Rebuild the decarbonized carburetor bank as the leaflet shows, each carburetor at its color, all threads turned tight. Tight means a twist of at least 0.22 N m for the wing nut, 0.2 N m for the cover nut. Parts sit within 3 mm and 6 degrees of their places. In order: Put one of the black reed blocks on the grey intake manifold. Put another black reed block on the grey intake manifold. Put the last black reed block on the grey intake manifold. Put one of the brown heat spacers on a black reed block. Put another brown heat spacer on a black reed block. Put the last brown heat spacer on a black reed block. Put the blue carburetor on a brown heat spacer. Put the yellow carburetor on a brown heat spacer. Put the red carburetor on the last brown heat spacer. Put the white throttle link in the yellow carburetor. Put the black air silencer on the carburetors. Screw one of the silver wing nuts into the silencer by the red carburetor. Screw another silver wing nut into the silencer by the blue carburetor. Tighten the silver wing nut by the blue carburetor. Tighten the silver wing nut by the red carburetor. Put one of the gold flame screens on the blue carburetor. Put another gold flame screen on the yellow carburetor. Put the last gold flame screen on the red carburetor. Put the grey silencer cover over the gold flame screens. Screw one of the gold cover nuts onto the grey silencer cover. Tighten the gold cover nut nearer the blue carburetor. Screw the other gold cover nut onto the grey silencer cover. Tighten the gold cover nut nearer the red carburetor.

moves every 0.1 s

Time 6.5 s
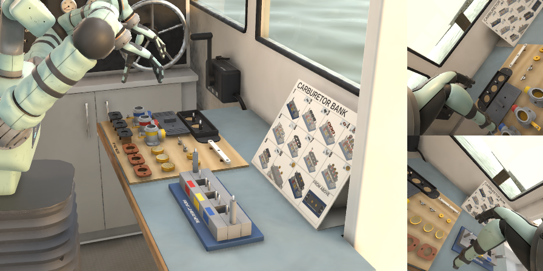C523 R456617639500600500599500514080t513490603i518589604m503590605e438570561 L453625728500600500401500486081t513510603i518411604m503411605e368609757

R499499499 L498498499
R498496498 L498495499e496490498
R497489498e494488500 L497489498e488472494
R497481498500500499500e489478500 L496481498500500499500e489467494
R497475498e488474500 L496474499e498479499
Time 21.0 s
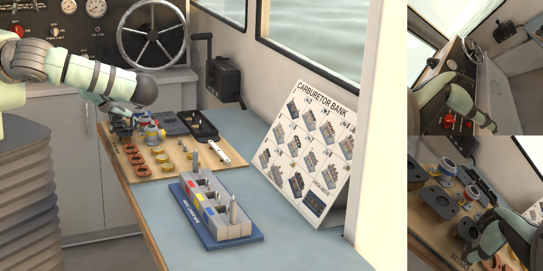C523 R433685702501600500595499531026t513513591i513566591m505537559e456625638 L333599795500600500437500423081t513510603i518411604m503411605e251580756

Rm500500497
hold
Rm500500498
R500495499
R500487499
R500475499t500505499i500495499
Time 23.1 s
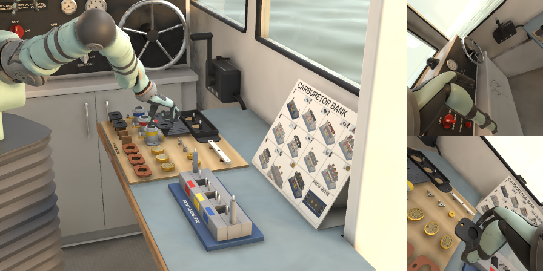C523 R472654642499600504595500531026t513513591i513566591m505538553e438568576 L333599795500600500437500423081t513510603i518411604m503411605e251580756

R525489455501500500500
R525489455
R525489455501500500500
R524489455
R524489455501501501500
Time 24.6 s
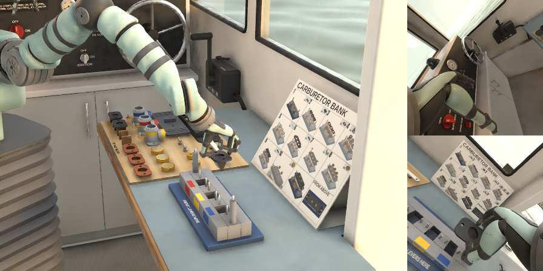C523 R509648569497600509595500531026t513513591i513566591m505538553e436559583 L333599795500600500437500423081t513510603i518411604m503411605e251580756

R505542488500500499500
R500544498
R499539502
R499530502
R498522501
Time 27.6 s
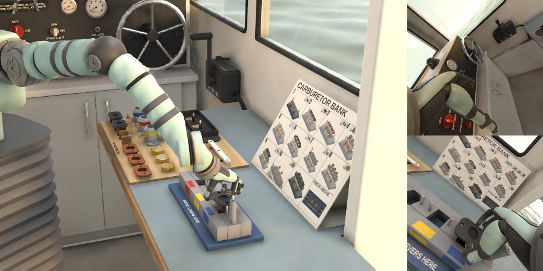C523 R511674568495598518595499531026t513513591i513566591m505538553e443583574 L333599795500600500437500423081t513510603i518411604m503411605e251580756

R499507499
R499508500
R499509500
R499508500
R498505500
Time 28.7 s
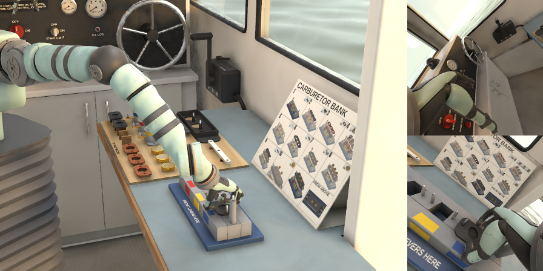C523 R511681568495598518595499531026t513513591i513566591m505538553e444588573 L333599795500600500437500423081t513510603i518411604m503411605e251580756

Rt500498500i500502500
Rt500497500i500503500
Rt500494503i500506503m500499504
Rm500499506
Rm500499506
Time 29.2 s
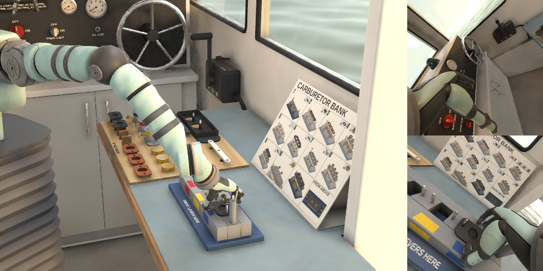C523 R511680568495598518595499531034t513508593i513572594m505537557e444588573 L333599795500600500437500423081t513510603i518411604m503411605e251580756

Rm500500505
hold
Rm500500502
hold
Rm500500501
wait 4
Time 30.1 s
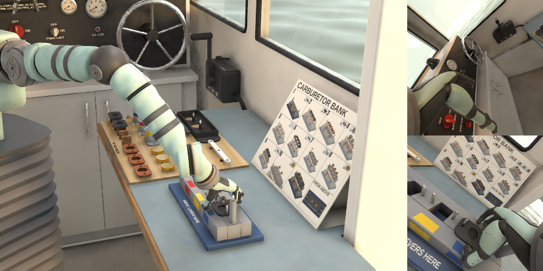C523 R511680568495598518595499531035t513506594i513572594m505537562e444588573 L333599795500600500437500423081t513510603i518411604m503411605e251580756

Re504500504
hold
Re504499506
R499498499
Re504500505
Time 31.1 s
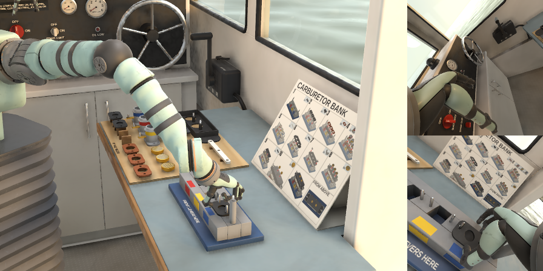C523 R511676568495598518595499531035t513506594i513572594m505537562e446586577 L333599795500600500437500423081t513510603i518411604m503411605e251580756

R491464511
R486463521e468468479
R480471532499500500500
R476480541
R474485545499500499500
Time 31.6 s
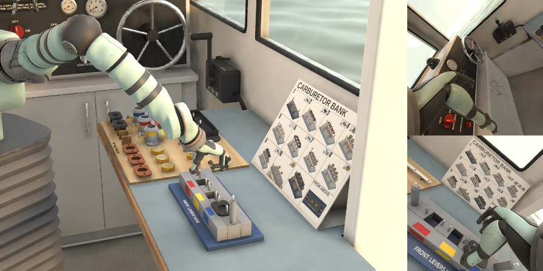C523 R502662584496599516595499530035t513506594i513572594m505537562e431570568 L333599795500600500437500423081t513510603i518411604m503411605e251580756

R474488546499499499500
R474489546499499500500
R474489545
R473490545499500500500
R473491545
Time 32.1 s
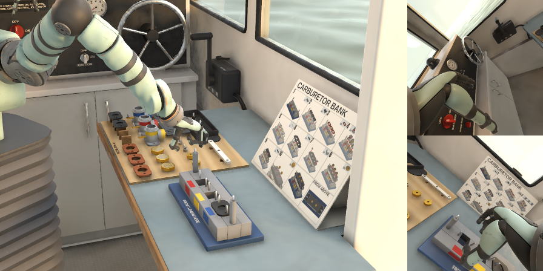C523 R488656610497599513595499530035t513506594i513572594m505537562e426559571 L333599795500600500437500423081t513510603i518411604m503411605e251580757

R473493545499499500500
R474497545499499500500
R474503545499500500500e514503510
R474507544499500500500e519512508
R474508544499500500500
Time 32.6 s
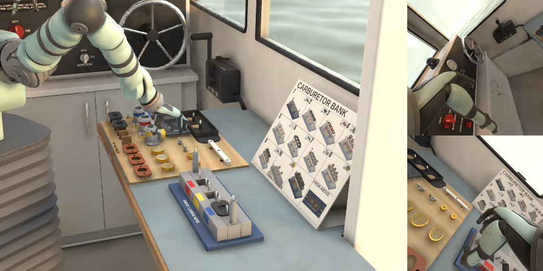C523 R474658635498599510595499531035t513506594i513572594m505537562e432559576 L333599795500600500437500423081t513510603i518411604m503411605e251580757

R475507544499500500500
R474507544
R474507544499499499500
R475507544
R475508544499500499500
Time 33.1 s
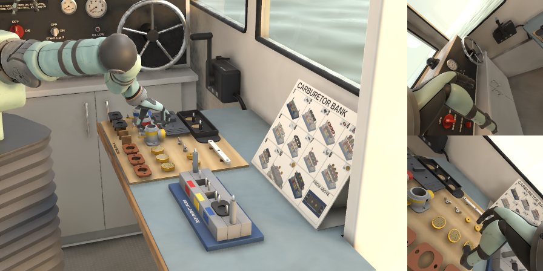C523 R460663660498600508595500531035t513506594i513572594m505537562e449584581 L333599795500600500437500423081t513510603i518411604m503411605e251580756

R474508544498500499500
R474507544e522557547
R474507544499500499500
R474507544498500499500
R473508544
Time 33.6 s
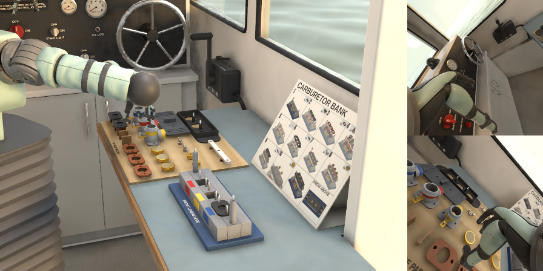C523 R446668686499600504595500531035t513506594i513572594m505537562e460614607 L333599795500600500437500423081t513510603i518411604m503411605e251580756

R473508544499499499500
R474508544
R474508543499500500500
R475508542499500500500
R477508540499500499500
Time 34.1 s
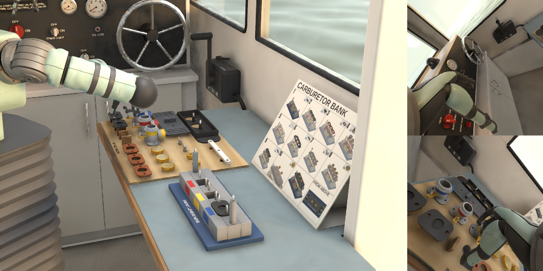C523 R433673710500600501595500531035t513506594i513572594m505537562e455627639 L333599796500600500437500423081t513510603i518411604m503411605e251580756

R479508534
R483508527500500500500
R489508518
R494508510
R498505503
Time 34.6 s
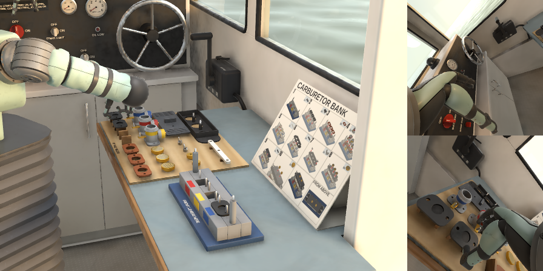C523 R426678723500600500595500531035t513506594i513572594m505537562e448632654 L333599796500600500437500423081t513510603i518411604m503411605e251580756

hold
hold
hold
hold
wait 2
R501499497
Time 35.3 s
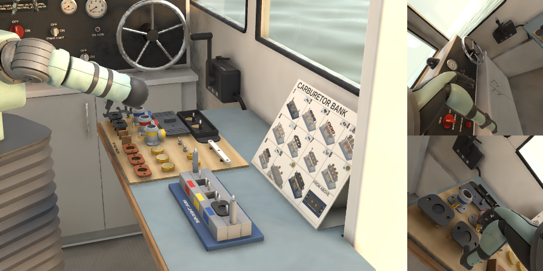C523 R426678722500600500595500531035t513506594i513572594m505537562e448632654 L333599796500600500437500423081t513510603i518411604m503411605e251580756

hold
hold
hold
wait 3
R500506499
R501513499499500500500
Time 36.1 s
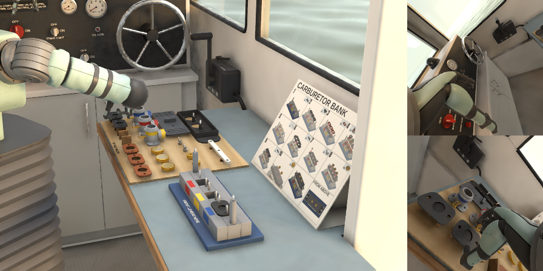C523 R426681722500600500595500531035t513506594i513572594m505537562e447633654 L333599796500600500437500423081t513510603i518411604m503411605e251580756

R501513498
R500511498
R500506499
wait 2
Rt500501498i499497497
Rt500504497i500495497
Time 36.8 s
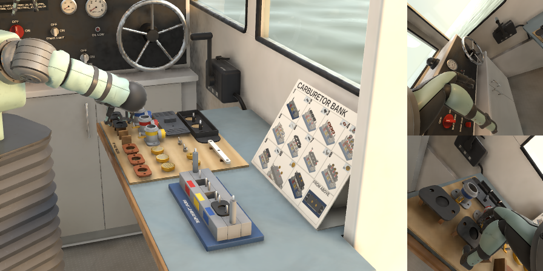C523 R426685722500600499595500531035t513507594i513572594m505537562e446635653 L333599796500600500437500423081t513510603i518411604m503411605e251580756

Rt500504497i500495498
Rt501505498i501496499
Ri501495500
Rt501506500i501495500
Rt500502500i500498500
Rt500504500i500497499m500500498
Rt500504499m500500497
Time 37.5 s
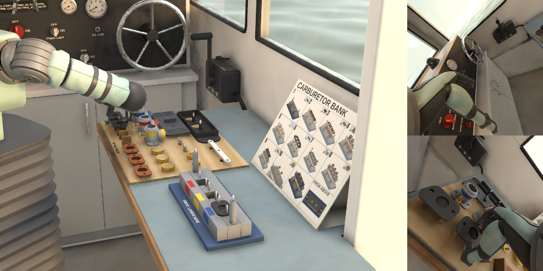C523 R426685722500600499595500531026t513512591i513566592m505537562e446635653 L333599795500600500437500423081t513510603i518411604m503411605e251580756

Rt500505499i501496499
Rm500500497
hold
hold
R500491499
R500480499
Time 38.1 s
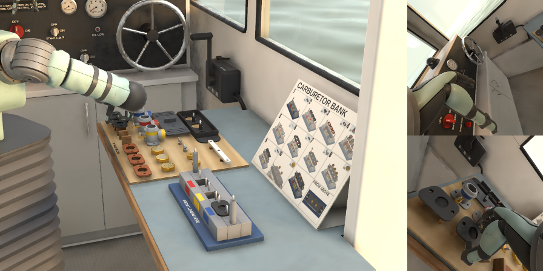C523 R426683722500600499595500531026t513513591i514566592m505537558e446635653 L333599796500600500437500423081t513510603i518411604m503411605e251580756

R500468498i500495498m500500498
R502460495
R510464481t500506499i500493498m500500498
R519473466501500500500m500500498
R525483458
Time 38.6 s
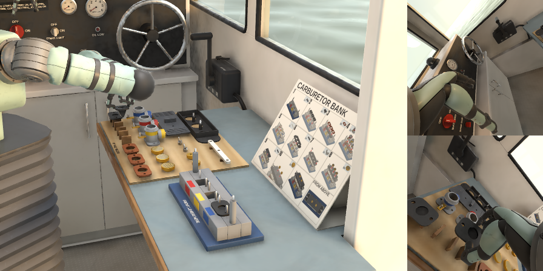C523 R430666715500600501595500531026t513513591i513566591m505537555e454624648 L332599796500600500436500423081t513510603i518411604m503411605e251580756

R527490454500500501500
R528492453500500501500m500501498
R528493453
R527494453500500500500
R527493453501500500500
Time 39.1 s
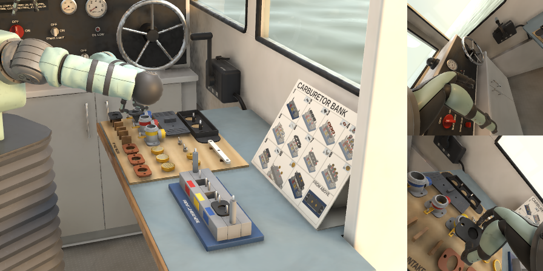C523 R445662690499600502595500532026t513513591i513566591m505538553e461616616 L333599795500600500437500423081t513510603i518411604m503411605e251580756

R527492453
R527493454500501500500
R527493454501501500500
R527493454
R527492454
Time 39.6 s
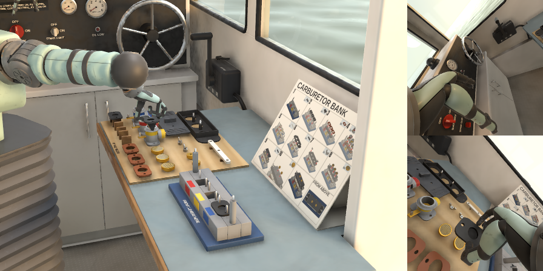C523 R460659664499600504595500531026t513513591i513566591m505538553e452592585 L333599795500600500436500423081t513510603i518411604m503411605e251580756

R526492455
R526492455501500501500
R526492455
R526491454
R527492454501500500500
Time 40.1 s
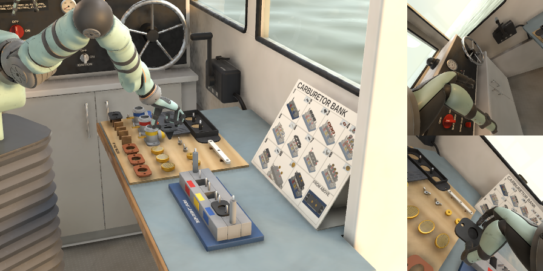C523 R475656639498600505595500531026t513513591i513566591m505538553e435560579 L333599795500600500437500423081t513510603i518411604m503411605e251581757

R527492454
R526492454501500501500
R526492454
R526493455501501500500
R526493455
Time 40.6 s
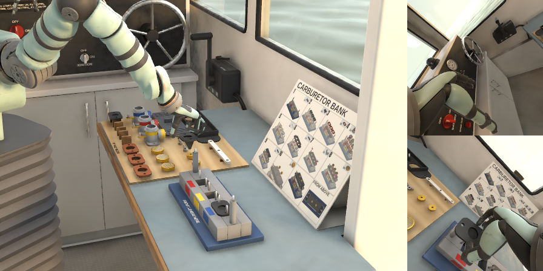C523 R490652613498600507595500531026t513513591i513566591m505538553e427553579 L333599795500600500437500423081t513510603i518411604m503411605e251581757

R526493455501500500500
R526497455
R525504456
R521517464501500500500
R515529474
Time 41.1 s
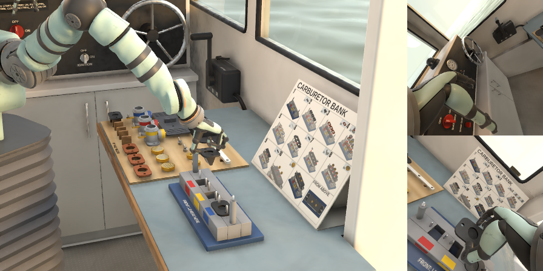C523 R503655590497600509595500532026t513513591i513566591m505538553e432560577 L333599795500600500436500423081t513510603i518411604m503411605e251581757

R508534486
R501533496
R499526501
R498518502
R498509502
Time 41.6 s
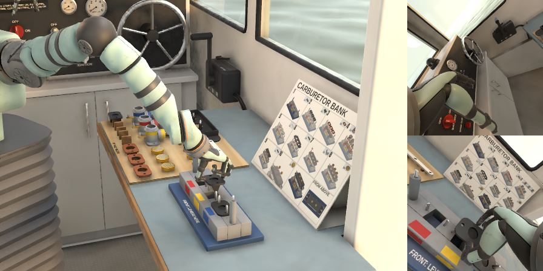C523 R505671586497600509595500532026t513513591i513566591m505538553e438572574 L333599795500600500437500423081t513510603i518411604m503411605e251581757

hold
hold
hold
R499498499
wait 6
R498498500
R497498500
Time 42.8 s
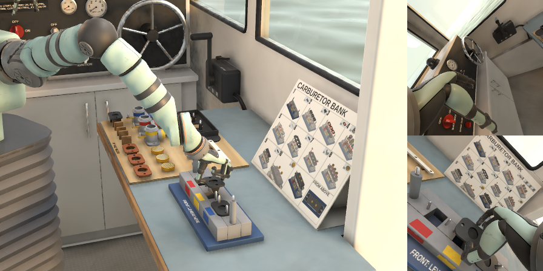C523 R505672586497600509595500532026t513513591i513566591m505538553e438573574 L333599795500600500437500423081t513510603i518411604m503411605e251581757

R498498500
hold
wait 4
R498498500503500501500
R498498500506500501500
R499499499507500501500
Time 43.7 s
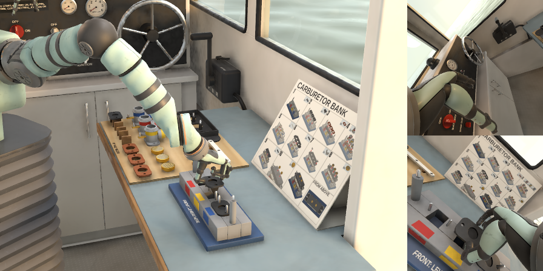C523 R505672587496599513595500532026t513513591i513566591m505538553e439573574 L333599795500600500437500423081t513510603i518411604m503411605e251581757

R499499499506500502500
R498499499504500501500
R498500500
R499502500
R499503500
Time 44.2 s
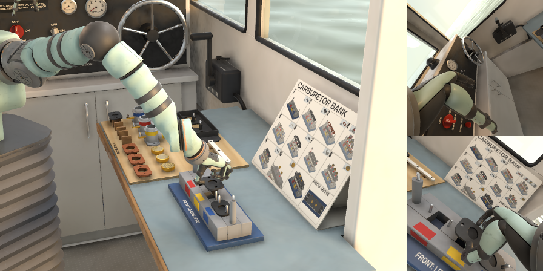C523 R505673587495598519595499532026t513513591i513566591m505538553e440575574 L333599795500600500437500423081t513510603i518411604m503411605e251581757

R499505499
R499506499
R499507499
R499508500
R499509500
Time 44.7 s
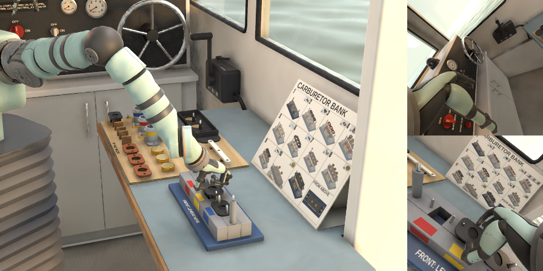C523 R505677587495598519595499532026t513513591i513566591m505538553e442578574 L333599795500600500437500423081t513510603i518411604m503411605e251581757

R499508499
R499504499
R499500500
hold
hold
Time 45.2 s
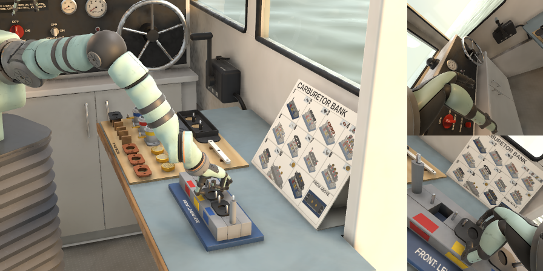C523 R505680587495598519595499532026t513513591i513566591m505538553e443580575 L333599795500600500437500423081t513510603i518411604m503411605e251581757

Rt500505499i501495499
Rt500502500i500498500
Rt500499500i500501500
Rt499498500
Rt499498500i500503500
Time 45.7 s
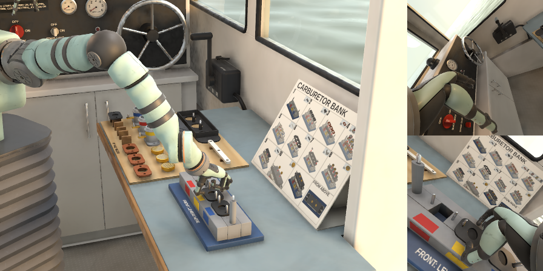C523 R505680587495598519595499532028t513512591i513566591m505538553e443580575 L333599795500600500437500423081t513510603i518411604m503411605e251581757

Rt500494503i500506503m500499504
Rm500499506
Rm500499506
Rm500500505
Rm500500504
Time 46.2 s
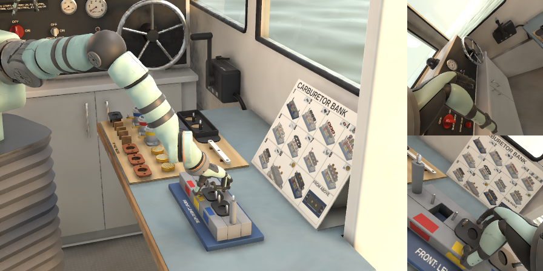C523 R505680587495598519595499532035t513506594i513572594m505537560e443580575 L333599795500600500437500423081t513510603i518411604m503411605e251581757

hold
hold
R499486500
R498473501
R493464509499500500500
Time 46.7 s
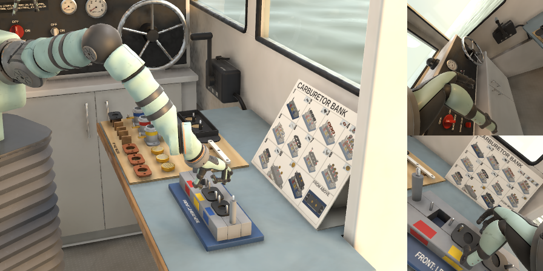C523 R504673588495598519595499532035t513506594i513572594m505537562e440576574 L333599795500600500437500423081t513510603i518411604m503411605e251581757

R487460519
R481465529e478472495
R477473538499500500500
R475479543
R474483544499499500500
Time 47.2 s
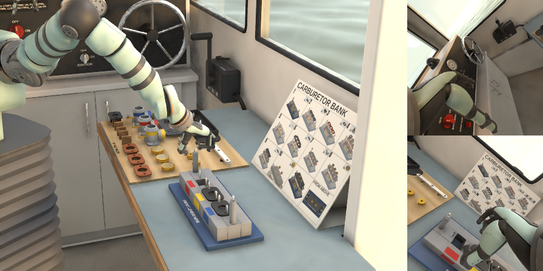C523 R494658607495599516595499531035t513506594i513572594m505537562e430562573 L333599795500600500437500423081t513510603i518411604m503411605e251580757

R474487545499499500500
R473492545499500500500
R473497545499500500500
R473501545499500500500
R474504545499500499500
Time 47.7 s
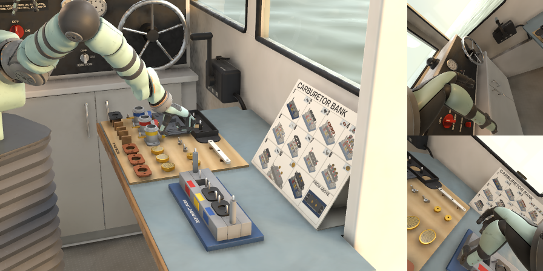C523 R479656632496599513595499531035t513506594i513572594m505537562e429563572 L333599795500600500437500423081t513510603i518411604m503411605e251580757

R474506546499500499500
R474507545499500500500
R474506545498499500500
R474506545
R473506544499500499500
